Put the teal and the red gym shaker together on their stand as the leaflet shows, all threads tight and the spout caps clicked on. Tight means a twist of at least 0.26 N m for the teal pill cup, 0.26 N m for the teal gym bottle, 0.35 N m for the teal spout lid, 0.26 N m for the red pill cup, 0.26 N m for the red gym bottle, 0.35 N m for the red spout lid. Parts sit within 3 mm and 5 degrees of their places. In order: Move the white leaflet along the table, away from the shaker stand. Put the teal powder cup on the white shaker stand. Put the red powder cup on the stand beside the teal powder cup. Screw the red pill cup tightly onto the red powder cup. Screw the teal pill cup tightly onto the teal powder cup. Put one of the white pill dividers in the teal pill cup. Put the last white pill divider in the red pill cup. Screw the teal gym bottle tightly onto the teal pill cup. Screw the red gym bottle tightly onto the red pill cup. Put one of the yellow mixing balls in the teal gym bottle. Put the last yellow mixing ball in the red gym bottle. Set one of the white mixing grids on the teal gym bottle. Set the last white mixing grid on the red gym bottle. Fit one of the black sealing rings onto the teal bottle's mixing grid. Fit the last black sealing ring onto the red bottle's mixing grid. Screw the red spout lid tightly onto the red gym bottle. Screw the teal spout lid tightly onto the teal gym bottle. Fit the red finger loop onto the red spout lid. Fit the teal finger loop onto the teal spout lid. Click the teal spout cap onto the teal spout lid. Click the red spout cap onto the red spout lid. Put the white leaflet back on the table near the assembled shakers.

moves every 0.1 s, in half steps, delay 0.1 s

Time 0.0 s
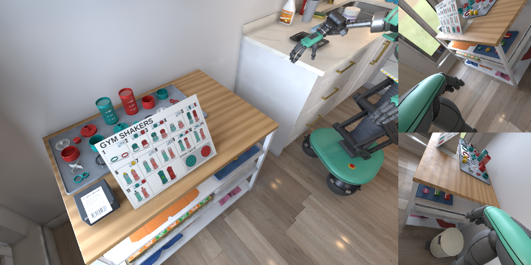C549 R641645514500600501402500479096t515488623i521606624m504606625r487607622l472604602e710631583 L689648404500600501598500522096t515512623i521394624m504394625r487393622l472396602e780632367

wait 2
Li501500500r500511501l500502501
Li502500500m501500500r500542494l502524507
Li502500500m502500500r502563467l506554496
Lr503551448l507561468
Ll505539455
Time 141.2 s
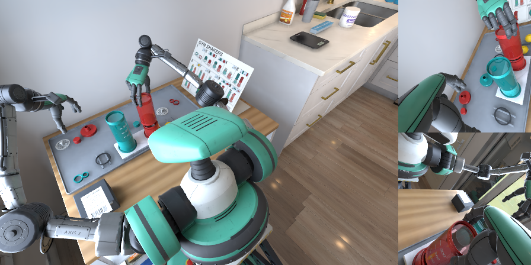C549 R439637421495598483471482406066t515506625i524587625m506588625r490542556l478542551e509632420 L384625379500600500496500400086t516504624i523403625m506403625r490460566l479461559e391629290

R503522499e511516512
R501516498
R500510500
R500504500
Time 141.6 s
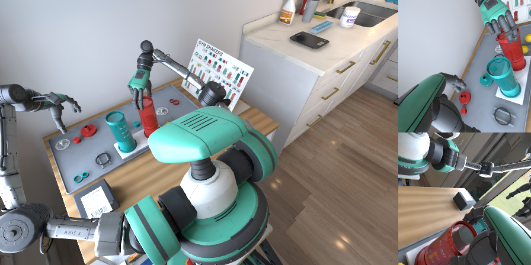C549 R439642421495598483471482406066t515506625i524587625m506588625r490542556l478542551e512635422 L384625379500600500496500400086t516504624i523403625m506403625r490460566l479461559e391628290

hold
hold
hold
R500500500
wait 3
R500498500
hold
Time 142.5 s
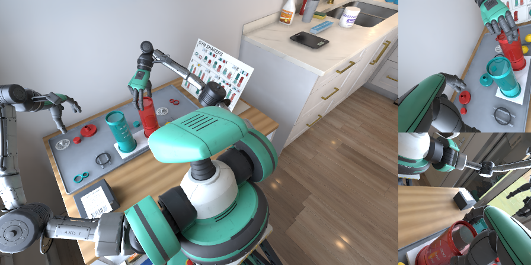C549 R439642421495598483471482406066t515506625i524587625m506588625r490542556l478542551e512635422 L384625379500600500496500400086t516504624i523403625m506403625r490460566l479461559e391629290

Ri498483499m501484498r500501500
hold
R501500498t501524498i498488500m501488499
Rt500507500i500496500m500496500r500499500
R500500500500500500500t500499500i500501500m499500500
Rt500499500i500501500m499501500
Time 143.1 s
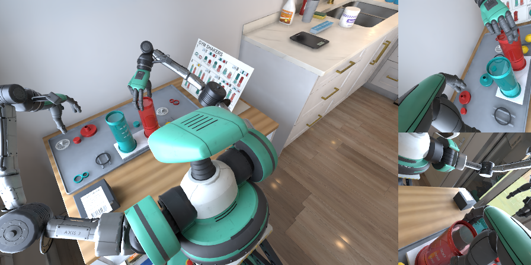C549 R439642421495598483471482406067t515506625i523588626m507588625r490543556l478542551e512635422 L384625379500600500496500400086t516504624i523403625m506403625r490460566l479461559e391629290

Rt500499500i500502500m500502500
Rt500498500i500502500m500502500
Rt500494500i500506500m500506500r500500502l500499501
Rt500493500i500507500m500507500r500500504l500499503
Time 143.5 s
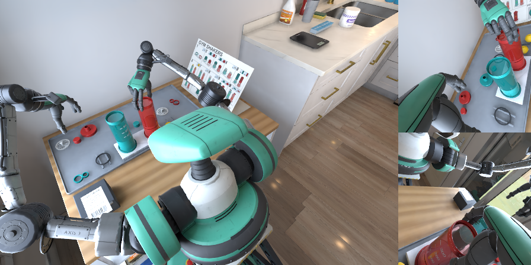C549 R439642421495598483471482406073t515503625i524591626m506591625r490542556l478542551e512635422 L384625379500600500496500400086t516504624i523403625m506403625r490460566l479461559e391629290

Rm500505500r500499503l501498504
Ri500502500r500499506l500500504
Rr500500504l500499502
R501500498506500499500r500500504l500500502
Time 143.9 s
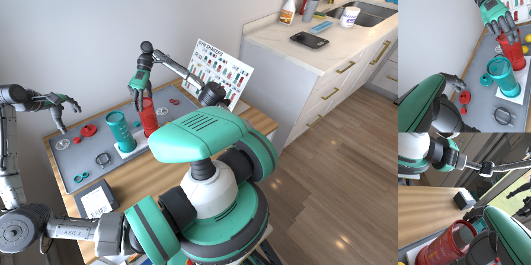C549 R439642421495598483471482406086t514496625i524597626m506597626r490540562l478540555e512635422 L384625379500600500496500400086t516504624i523403625m506403625r490460566l479461559e391629290

R501500496511500498500
R497498493518500495500r500500502l501500502
R496496495520500494500r500500502e494478491
R496498495518500495500l500500502e500476493
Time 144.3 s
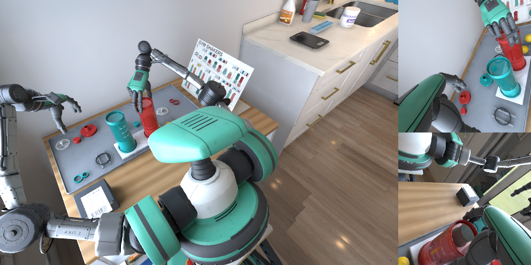C549 R439642421497600492470492405086t514496625i524597626m506597626r490541565l478540557e511634422 L384625380500600500496500400086t516504624i523403625m506403625r490460566l479461559e391629290

R499498497512500496500l500500502
R501498498507500497500
hold
hold
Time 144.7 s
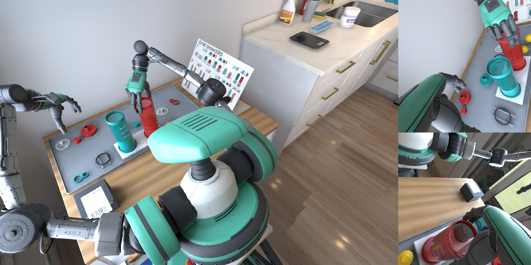C549 R438642420500600500470500404086t514496625i524597626m506597626r490541566l478540559e511630420 L384625379500600500496500400086t516504624i523403625m506403625r490460566l479461559e391629290

R500500500t501502500i500497500m500497500
Rt501508500i500492500m500491500
Rt500511500i500489500m500488500
Rt500510500i500489500m500488500
Rt500510500i500491500m500495500
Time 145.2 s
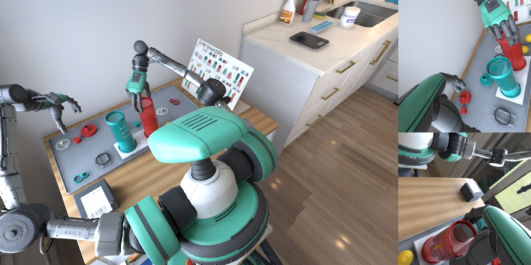C549 R438642421500600500470500404069t515504625i524588626m506588626r490541566l478540559e511630420 L384625379500600500496500400086t516504624i523403625m506403625r490460566l479461559e391629290

Rt500507500i500499500m500498499
R500504500t501520499i499494500m500493498r500500497l501500498
R500506500t502531496i498487499m500486497
R502508501t502531496i498485499m500484497r500500497l501500497
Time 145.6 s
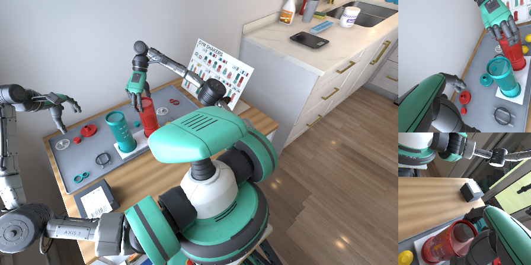C549 R438642420500600500470500404066t515506624i524588625m506587625r490541565l479540558e511630420 L384625379500600500496500400086t516504624i523403625m506403625r490460566l479461559e391629290

R502508501t502533495i499482499m500482497r500500497
Rl500500498
Rm500482497r500500497l500500498
Rr500500497l500500498
R499510502
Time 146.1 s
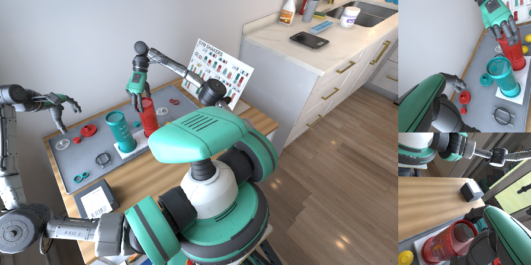C549 R439643420500600500470500404065t515507624i524587625m506587625r490540560l479540555e512631421 L384625379500600500496500400086t516504624i523403625m506403625r490460566l479461559e391629290

R499510502500504500500r500501497l500501498
R499510502500522500500
R501508503501544498500
R501508503501570498500t503533495i498483499r500501498l500501498
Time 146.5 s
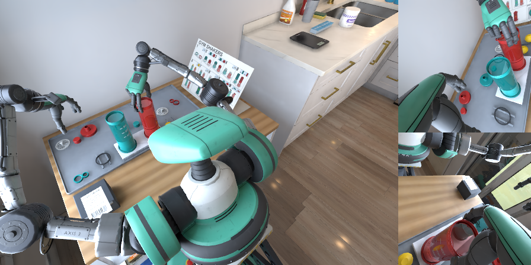C549 R438643420500600500460500408065t514507624i525587625m507587625r490541557l478541553e514631422 L384625379500600500496500400086t516504624i523403625m506403625r490460566l479461559e391629290

R501508503500590500500
R502508501500598500500
R502508501500598500500
R499508502502598501500
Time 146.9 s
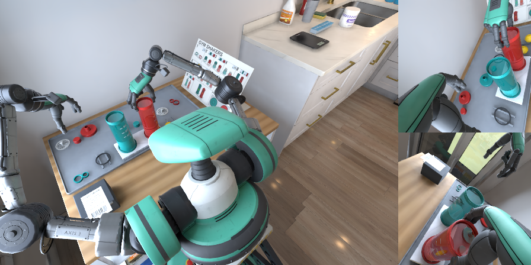C549 R439643420501600500412501452065t514507624i525587625m507587625r490542556l478542551e529633429 L384625379500600500496500400086t516504624i523403625m506403625r490460566l479461559e391629290

R499508502502600501500
R502508501500600500500t504533495r499501500
R502508501501598498500
R499508502501598498500
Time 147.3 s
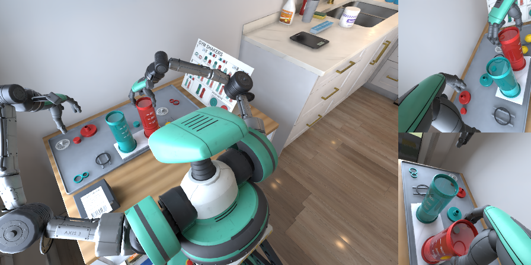C549 R439643420500600500403500523065t515507624i525587625m507587625r490542556l478542551e539628430 L384625379500600500496500400086t516504624i523403625m506403625r490460566l479461559e391629290

R499508502503600499500
R499508502503600499500
R499508502501600498500
R499508502501600498500
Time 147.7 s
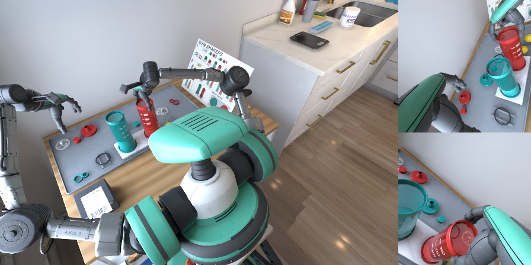C549 R439643420499600500443500582065t515506624i524586625m506586625r490543556l478542551e533619425 L384625379500600500496500400086t516504624i523403625m506403625r490460566l479461559e391629290

R499506502503598499500
R500508500504598498500
R500508500502600497500
R500508500502600497500
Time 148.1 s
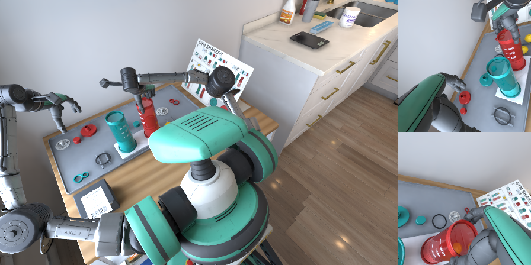C549 R438643420500600500512500599065t515506624i524586625m506586625r490543556l478542551e518614416 L384625379500600500496500400086t516504624i523403625m506403625r490460566l479461559e391629290

R501508503501594498500
R501506503503576499500
R501504503503554499500
R501504503500530500500
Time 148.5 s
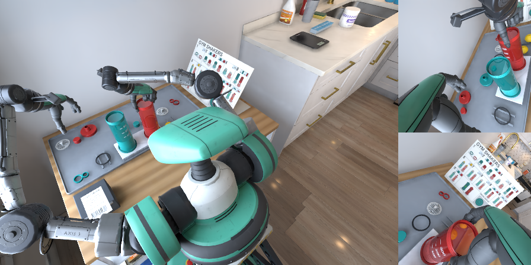C549 R438643420500600500567500574065t515506624i524586625m506586625r490543556l478542551e506604398 L384625379500600500496500400086t516504624i523403625m506403625r490460566l479461559e391629290

hold
hold
hold
R500498500t503524498i498489500m500488499
Rt501507500i499497500m500497500e499494487
